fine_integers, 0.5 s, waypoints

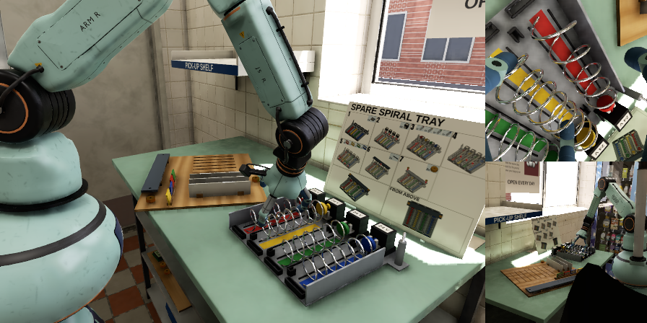R 442 -148 90, 18 47 -87, 90 28 34, 109, tips 0 -60 147, 60 35 147, -49 30 148. Base. Camera 8 -653 451, 52 78 -35, 83 -56 0
44225,-14805,8969,-16554,-24133,-7638,10918,0,-6035,14723,6031,3471,14673,-4934,3017,14762,0,0,0

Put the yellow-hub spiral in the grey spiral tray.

44385,-14764,8558,-16524,-24327,-7341,9428,0,-5554,14710,6064,3481,14667,-4169,2269,14762,1,17,0
